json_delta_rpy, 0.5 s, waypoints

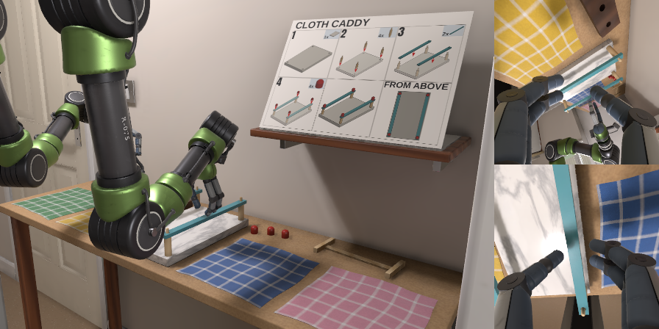R 473 -77 118, 15 6 -99, -6 -100 -7, 33, tips 0 -26 145, 12 25 146, -12 24 147. L 529 281 197, 5 -59 -80, 78 -48 40, 34, tips 0 27 145, 12 -25 147, -12 -25 147. Base. Camera -332 -792 501, 79 56 -24, 58 -81 1

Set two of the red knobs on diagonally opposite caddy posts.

{"right": {"position": {"x": -31.4, "y": -73.3, "z": -1.0}, "rotation": {"roll": 4.2, "pitch": 2.1, "yaw": -33.3}, "thumb": {"thumb_x": 0.0, "thumb_y": -0.1, "thumb_z": 0.0}, "index": {"index_x": 0.0, "index_y": -0.5, "index_z": -0.1}, "middle": {"middle_x": 0.0, "middle_y": 0.4, "middle_z": 0.1}}, "left": {"position": {"x": 41.9, "y": 77.5, "z": -51.8}, "rotation": {"roll": 18.3, "pitch": -4.4, "yaw": -16.6}, "thumb": {"thumb_x": 0.0, "thumb_y": 0.1, "thumb_z": 0.0}, "index": {"index_x": 0.0, "index_y": -0.1, "index_z": -0.1}, "middle": {"middle_x": 0.0, "middle_y": -0.1, "middle_z": -0.1}}}
